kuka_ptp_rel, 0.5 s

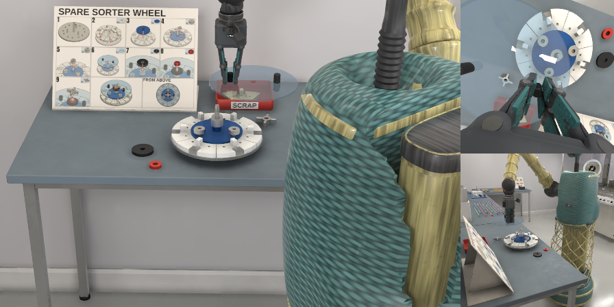R joints 143 18 17 100 -32 -51 62, 765 -225 180, -1 0 -100, 61 79 -1, 14. Torso joints 617. Base. Camera -723 932 958, 69 -54 -47, -61 -79 2

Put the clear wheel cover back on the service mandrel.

PTP_REL {A1 -2.23, A2 -7.29, A3 4.94, A4 -2.29, A5 3.45, A6 0.20, A7 5.24}
GRIP(0.4)
